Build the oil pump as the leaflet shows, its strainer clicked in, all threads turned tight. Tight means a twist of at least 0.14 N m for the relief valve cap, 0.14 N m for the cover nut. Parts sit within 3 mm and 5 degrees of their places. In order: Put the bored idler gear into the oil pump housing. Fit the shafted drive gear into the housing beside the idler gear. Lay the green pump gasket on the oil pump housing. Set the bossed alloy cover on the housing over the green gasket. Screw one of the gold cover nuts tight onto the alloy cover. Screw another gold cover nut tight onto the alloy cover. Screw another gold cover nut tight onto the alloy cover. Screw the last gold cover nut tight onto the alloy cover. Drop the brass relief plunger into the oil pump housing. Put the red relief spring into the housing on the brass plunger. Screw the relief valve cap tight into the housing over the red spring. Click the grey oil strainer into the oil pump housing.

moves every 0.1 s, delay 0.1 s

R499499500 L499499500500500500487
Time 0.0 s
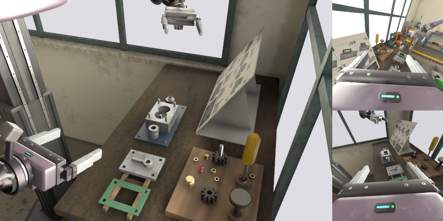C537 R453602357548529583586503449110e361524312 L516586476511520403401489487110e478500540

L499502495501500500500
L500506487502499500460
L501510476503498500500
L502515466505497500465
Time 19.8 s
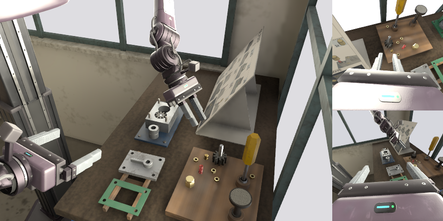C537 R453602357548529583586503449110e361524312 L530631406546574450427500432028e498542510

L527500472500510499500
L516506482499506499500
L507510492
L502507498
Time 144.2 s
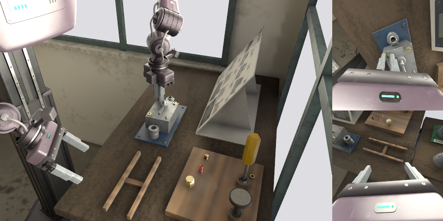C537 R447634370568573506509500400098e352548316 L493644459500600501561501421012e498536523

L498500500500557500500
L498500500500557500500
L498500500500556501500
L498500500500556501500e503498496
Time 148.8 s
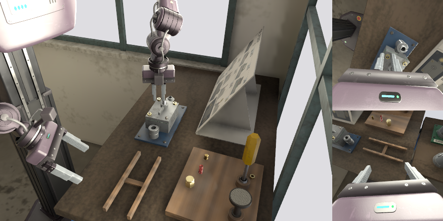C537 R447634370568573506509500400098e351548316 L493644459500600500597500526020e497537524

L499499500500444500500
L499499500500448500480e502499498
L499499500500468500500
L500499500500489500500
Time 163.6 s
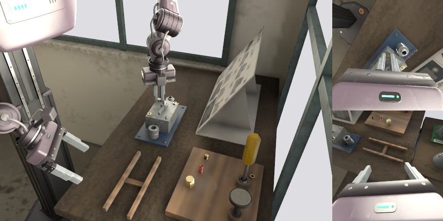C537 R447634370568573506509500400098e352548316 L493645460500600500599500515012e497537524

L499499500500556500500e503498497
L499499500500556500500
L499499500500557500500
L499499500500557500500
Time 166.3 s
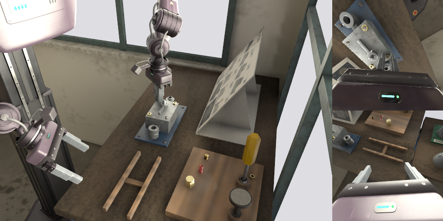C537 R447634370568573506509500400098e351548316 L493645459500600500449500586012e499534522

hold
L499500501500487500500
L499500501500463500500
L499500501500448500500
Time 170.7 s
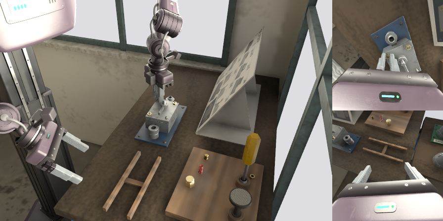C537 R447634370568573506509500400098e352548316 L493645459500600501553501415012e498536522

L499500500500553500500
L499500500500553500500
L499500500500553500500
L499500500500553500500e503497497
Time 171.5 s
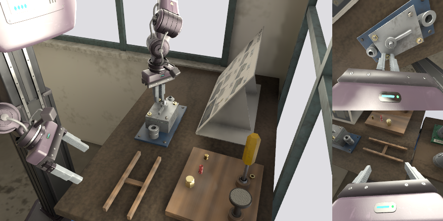C537 R447634370568573506509500400098e352548316 L493645460500600501414500450012e499536522

L499500500500534500500
L499500500500535500500
L499499500500535500500
L499499500500527500500
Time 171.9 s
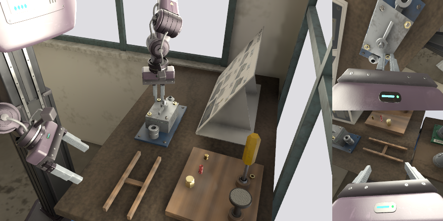C537 R447634370568573506509500400098e352548316 L493645460500600501400500500012e499535522

L499499500500513500500
hold
hold
L499500501500501500512
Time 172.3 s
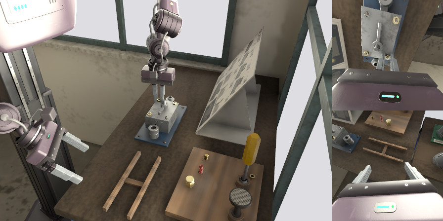C537 R447634370568573506509500400098e351548316 L493645459500600501403500524013e499535522

hold
hold
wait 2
L499499500
hold
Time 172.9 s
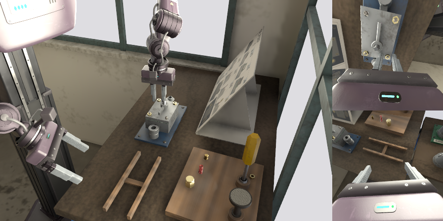C537 R447634370568573506509500400098e351548316 L493646459500600501403500524025e499535522

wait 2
L499493500
L499486500
L499481501
L499479501
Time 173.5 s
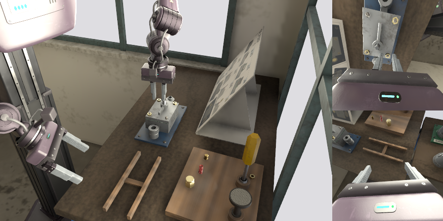C537 R447634370568573506509500400098e352548316 L493643459500600501403500524025e498535523

L499482500
L499488500
L500494500
hold
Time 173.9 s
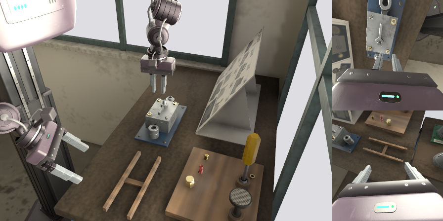C537 R447634370568573506509500400098e352548316 L493635459500600500403500524025e497532525

hold
hold
B501501500
B506506500
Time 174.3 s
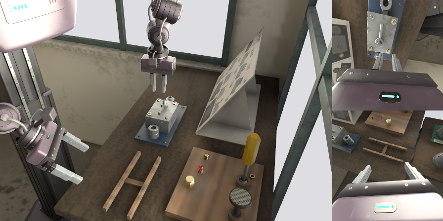C537 R447634370568573506509500400098e352548316 L494635459500600501403500524025e497532525

B516516500
B527527500
L505502502 B534534500
B537537500
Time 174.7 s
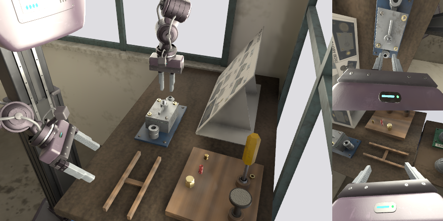C537 R457634372568573506509500400098e361548317 L504634461501600501403501524025e506532527

B537537500
B532532500
B523523500
B512512500
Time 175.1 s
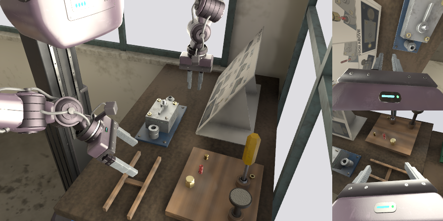C537 R482634376568573506509500400098e383548321 L528635466500600500403500524025e528532531

hold
hold
hold
hold
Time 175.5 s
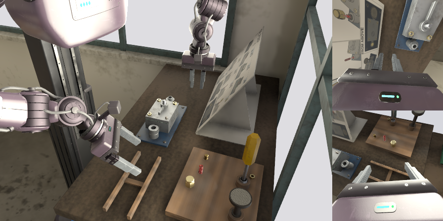C537 R481634376568573506509500400098e386547322 L528634466501600501403500524025e532532532

hold
hold
hold
hold
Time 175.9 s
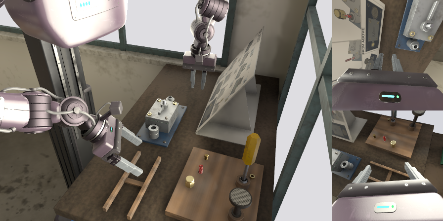C537 R483634376568573506509500400098e387548322 L529635466500600501403500524025e532532531

hold
hold
L501491496500500500503
L504482490500500500506
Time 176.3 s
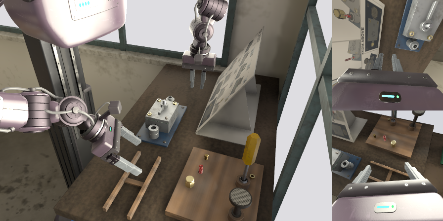C537 R482634377568573506509500400098e387548322 L529634466500600501403500524025e532532532

L506471483499501500500
L507462479499501500510
L508456477499501500500
L508455475
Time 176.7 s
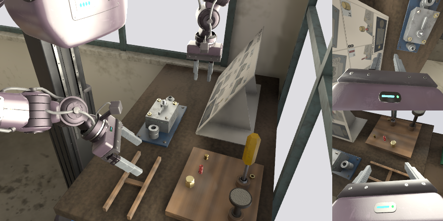C537 R483634376568573506509500400098e387548322 L532620457500600499403500526035e535530529

Re500500500 L509455473499501501500e515481478
L511457470499501501500e516472476
L513460467498501500500e513466471
L513464463498501500500e512466467
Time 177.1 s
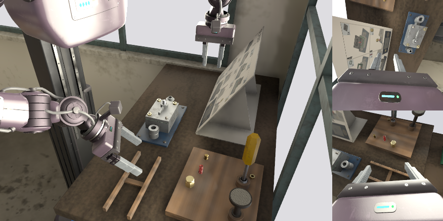C537 R483634376568573506509500400098e387548322 L537601445499600497404500527035e541522520

L515472458498502501500e510465462
L517481455498502501500e508468458
L518490452498502500500
L518499451497502500500
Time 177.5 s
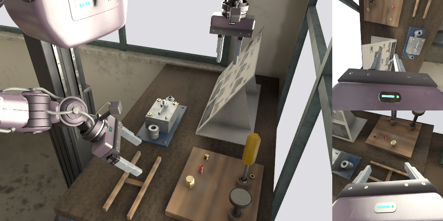C537 R482634376568573506509500400098e387548322 L545590425498600495404500529035e545507504

L518510453497502501500
L517518455
L515528460498501500500
L513536465497502500500
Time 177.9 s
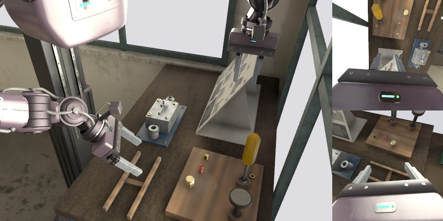C537 R483634376568573506509500400098e387548322 L553595404497600492405499532035e548507484

L512541471
L510545476498501500500
L509548478
L509548480498500500500
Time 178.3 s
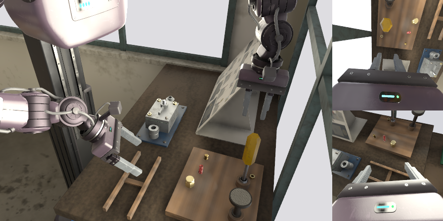C537 R482634376568573506509500400098e387548322 L559617389496599490406499534035e549519465

L508549480498501500500
L508548481
L507543484
L505537487498500499500
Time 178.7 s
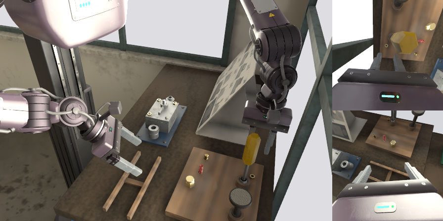C537 R482634376568573506509500400098e387548322 L562635381495599488406499535035e546529454

L503527493
L501519498
L500513500500500500500
L500510502
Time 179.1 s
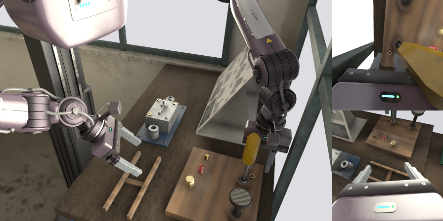C537 R482634376568573506509500400098e387548322 L564647377495599487406500535035e540540446

L500505501
hold
hold
hold
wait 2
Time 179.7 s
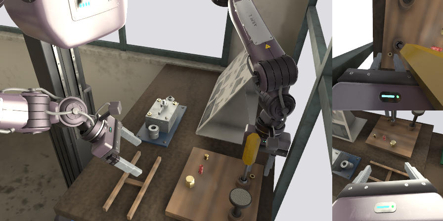C537 R482634376568573506509500400098e387548322 L564649377495599487406500535035e540541445

L500499503
L500499504
hold
hold
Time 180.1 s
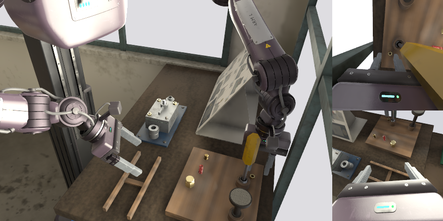C537 R482634376568573506509500400098e387548322 L564649377495599487406500535035e540540446

hold
L499507501
L499514500
L498515500
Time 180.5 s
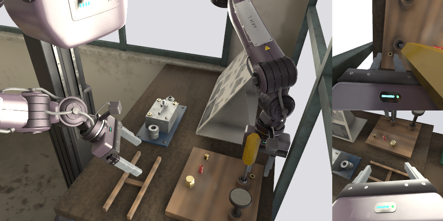C537 R482634376568573506509500400098e387548322 L564652377495599487406500535035e539543444

L499512501
L499507502
L499502502
hold
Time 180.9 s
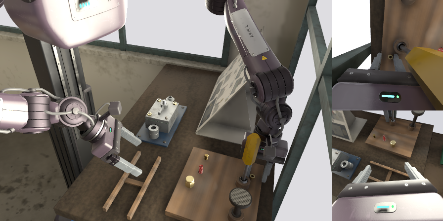C537 R482634376568573506509500400098e387548322 L564656377495599487406500535035e537546443

L499499502499500500465
hold
L500499502500500500500
hold
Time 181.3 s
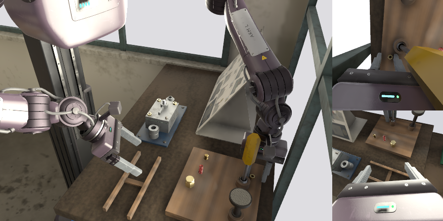C537 R482634376568573506509500400098e387548322 L564656377495599487406500535035e537546443

L499499501
hold
hold
hold
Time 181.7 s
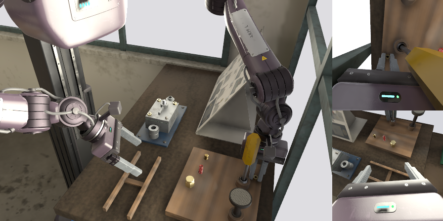C537 R482634376568573506509500400098e387548322 L564656377495599487406500535012e537546443

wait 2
L499491502
L499484502
L500480502
L499479503
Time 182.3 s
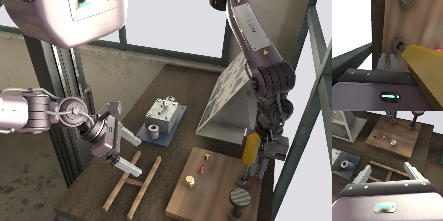C537 R482634376568573506509500400098e387548322 L564651377495599487406500535012e539543444

L493480507500503500500
L487481513500506500500
L479480520500509500500
L472478526500511501500e513476526
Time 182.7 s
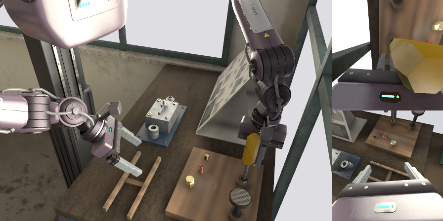C537 R482634376568573506509500400098e387548322 L558641382495599487410501543012e545534453

L468479530500513501500e512477526
L465481532500515500500
L463486533500516500500
L463491534501516501500
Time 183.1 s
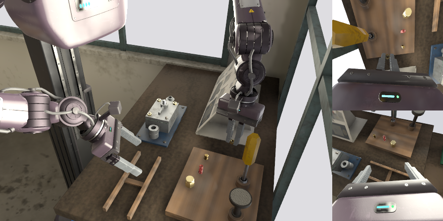C537 R482634376568573506509500400098e387548322 L545634393493599488419501559012e549526464

L463495534501516501500
L462498534500516500500
L462500534500516500500
L462501534501516500500
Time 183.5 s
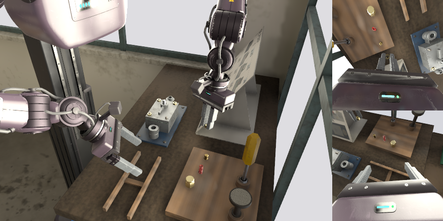C537 R482634376568573506509500400098e387548322 L526632410490599491439501579012e551522476

L462504534501516501500e501506512
L463505534500516501500e501512514
L464506533500515500500
L466508531500514500500
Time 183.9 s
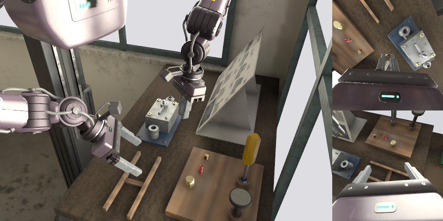C537 R482634376568573506509500400098e387548322 L512634423488599494458500591012e551524481

L472511526500512500500
L479511519500509500500e500514503
L488513511e499519505
L496513504500501500500e499516503
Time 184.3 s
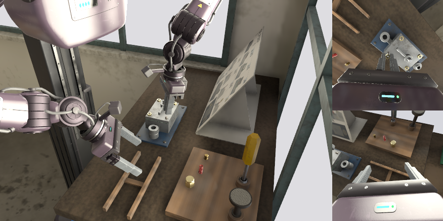C537 R482634376568573506509500400098e387548322 L500640433487599496473500596012e551531483

L500508501
hold
hold
hold
hold
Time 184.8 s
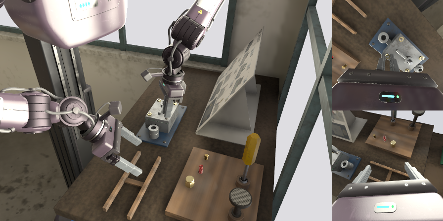C537 R482634376568573506509500400098e387548322 L500642433487599496473500596012e551533483

hold
L500500500
hold
L499500500
hold
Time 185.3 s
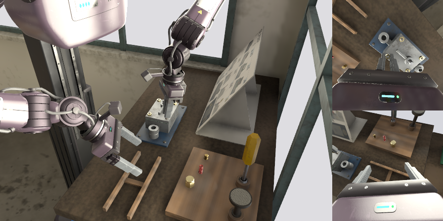C537 R482634376568573506509500400098e387548322 L500642433487599496473500596012e551533483

hold
L499501501
L499504501
L500505501
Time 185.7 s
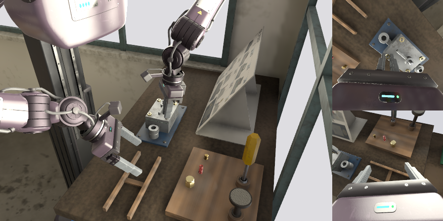C537 R482634376568573506509500400098e387548322 L500642432487599496473500596012e551534483

L500504501
hold
hold
hold
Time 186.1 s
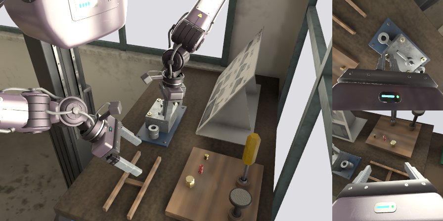C537 R482634376568573506509500400098e387548322 L500644433487599497473500596012e551535482

L500499501500500500510
hold
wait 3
L499500501
L499500501500490500500
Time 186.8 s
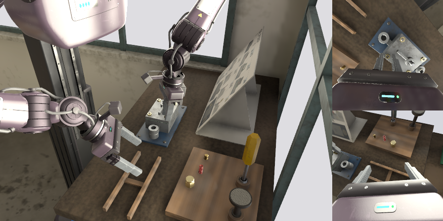C537 R482634376568573506509500400098e387548322 L500644432487599496473500596022e551535482

L499499501500472499500
L499499501500459498500
L500500501501456498500
L500500501501456499500
